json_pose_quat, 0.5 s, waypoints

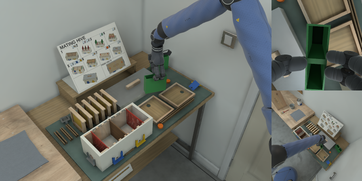R 127 -1034 215, 0 -1 -100, 22 97 -1, 30, tips 0 -28 159, 15 25 160, -15 25 160. Base. Camera 818 -18 1189, -36 -65 -66, -87 49 -1
{"arm": {"position": [0.127, -1.034, 0.215], "rotation": [0.002, 0.112, 0.994, -0.004], "gripper": 0.030, "thumb": [0.000, -0.028, 0.159], "index": [0.015, 0.025, 0.160], "middle": [-0.015, 0.025, 0.160]}, "base": [0.000, 0.000, 0.000]}

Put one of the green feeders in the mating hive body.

{"arm": {"position": [0.234, -0.958, 0.266], "rotation": [0.000, 0.387, 0.922, -0.004], "gripper": 0.015, "thumb": [0.000, -0.022, 0.157], "index": [0.015, 0.020, 0.158], "middle": [-0.015, 0.020, 0.158]}}
